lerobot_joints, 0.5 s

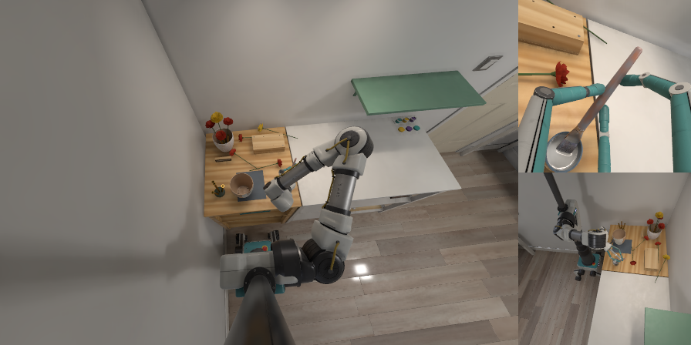R joints 118 25 -137 140 -141 97 54, 496 -228 955, 78 -35 -52, -39 -92 3, 30, tips 0 -5 198, 25 15 199, -26 14 200. Torso joints 351. Base. Camera 70 -11 1854, 42 -3 -91, -8 -100 0
{"j1.pos": 117.9, "j2.pos": 24.7, "j3.pos": -137.2, "j4.pos": 139.8, "j5.pos": -140.6, "j6.pos": 96.9, "j7.pos": 54.5, "grip.pos": 17, "thumb_x.pos": 0.0, "thumb_y.pos": -5.4, "thumb_z.pos": 198.3, "index_x.pos": 25.1, "index_y.pos": 14.6, "index_z.pos": 199.4, "middle_x.pos": -25.8, "middle_y.pos": 14.1, "middle_z.pos": 200.1, "t1.pos": 351.0, "forward.pos": 0.0, "left.pos": 0.0, "turn_left.pos": 0.0}

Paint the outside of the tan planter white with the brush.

{"j1.pos": 124.8, "j2.pos": 27.5, "j3.pos": -132.3, "j4.pos": 134.7, "j5.pos": -130.4, "j6.pos": 89.2, "j7.pos": 45.8, "grip.pos": 16, "thumb_x.pos": 0.0, "thumb_y.pos": 12.3, "thumb_z.pos": 190.7, "index_x.pos": 23.2, "index_y.pos": 1.3, "index_z.pos": 197.2, "middle_x.pos": -24.6, "middle_y.pos": 0.8, "middle_z.pos": 198.1, "t1.pos": 351.0, "forward.pos": 0.1, "left.pos": -0.2, "turn_left.pos": 0.0}
